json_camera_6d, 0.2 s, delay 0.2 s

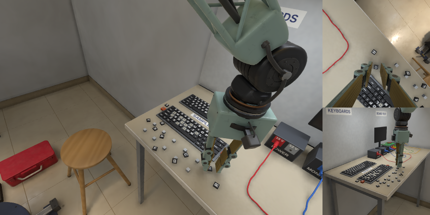R 162 175 512, -8 76 64, -99 -13 4, 29. Base. Camera 495, 8 -76 -65
{"arm": {"position": [0.162, 0.175, 0.512], "rotation": [-0.118, 0.633, -0.765, -0.990, -0.133, 0.042], "gripper": 0.029}, "base": [0.000, 0.000, 0.000]}

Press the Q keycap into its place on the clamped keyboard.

{"arm": {"position": [0.162, 0.175, 0.517], "rotation": [-0.113, 0.635, -0.764, -0.991, -0.131, 0.038], "gripper": 0.025}, "base": [0.000, 0.000, 0.000]}
